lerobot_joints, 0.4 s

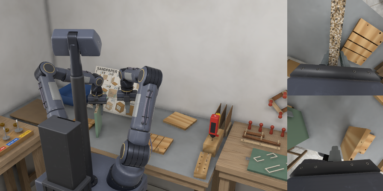R joints -32 38 10 84 -22 73 25, 433 38 190, 0 0 -100, 41 -91 0, 0. L joints 36 35 47 97 -49 69 -127, 473 269 100, 0 0 -100, -42 91 1, 30. Torso joints 465. Base. Camera -900 -705 1019, 81 39 -43, 43 -90 0
{"right_j1.pos": -31.9, "right_j2.pos": 37.9, "right_j3.pos": 9.8, "right_j4.pos": 83.9, "right_j5.pos": -22.1, "right_j6.pos": 73.4, "right_j7.pos": 25.2, "right_grip.pos": 0, "left_j1.pos": 36.5, "left_j2.pos": 34.8, "left_j3.pos": 46.6, "left_j4.pos": 97.2, "left_j5.pos": -49.0, "left_j6.pos": 68.9, "left_j7.pos": -127.1, "left_grip.pos": 27, "t1.pos": 465.0, "forward.pos": 0.0, "left.pos": 0.0, "turn_left.pos": 0.0}

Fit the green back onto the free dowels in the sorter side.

{"right_j1.pos": -31.9, "right_j2.pos": 38.0, "right_j3.pos": 9.7, "right_j4.pos": 83.8, "right_j5.pos": -22.1, "right_j6.pos": 73.4, "right_j7.pos": 25.1, "right_grip.pos": 0, "left_j1.pos": 36.5, "left_j2.pos": 35.3, "left_j3.pos": 46.3, "left_j4.pos": 97.4, "left_j5.pos": -49.4, "left_j6.pos": 68.2, "left_j7.pos": -127.0, "left_grip.pos": 0, "t1.pos": 464.9, "forward.pos": 0.0, "left.pos": -0.1, "turn_left.pos": 0.0}
